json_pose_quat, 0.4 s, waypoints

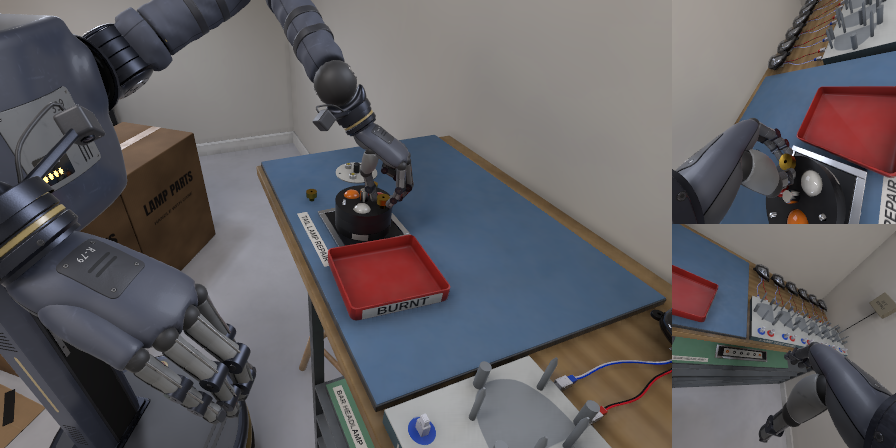R 431 -262 208, 0 0 -100, 100 0 0, 96, tips 15 -12 123, 21 106 124, 4 106 125, -13 107 122, -28 104 102. L 577 197 105, 0 0 -100, -99 17 0, 16, tips 14 -30 123, 24 -61 125, 6 -62 125, -10 -43 56, -22 -42 50. Base. Camera 595 -431 497, -14 79 -59, 98 18 1
{"right": {"position": [0.431, -0.262, 0.208], "rotation": [0.000, 0.707, 0.707, -0.001], "gripper": 0.096, "thumb": [0.015, -0.012, 0.123], "index": [0.021, 0.106, 0.124], "middle": [0.004, 0.106, 0.125], "ring": [-0.013, 0.107, 0.122], "little": [-0.028, 0.104, 0.102]}, "left": {"position": [0.577, 0.197, 0.105], "rotation": [0.003, 0.644, -0.765, 0.000], "gripper": 0.016, "thumb": [0.014, -0.030, 0.123], "index": [0.024, -0.061, 0.125], "middle": [0.006, -0.062, 0.125], "ring": [-0.010, -0.043, 0.056], "little": [-0.022, -0.042, 0.050]}, "base": [0.000, 0.000, 0.000]}

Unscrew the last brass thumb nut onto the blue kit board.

{"right": {"position": [0.430, -0.262, 0.208]}, "left": {"position": [0.576, 0.196, 0.105], "rotation": [0.001, 0.898, -0.441, -0.001], "gripper": 0.001, "thumb": [0.018, -0.045, 0.119], "index": [0.022, -0.053, 0.122], "middle": [0.006, -0.054, 0.122], "ring": [-0.010, -0.042, 0.056]}}
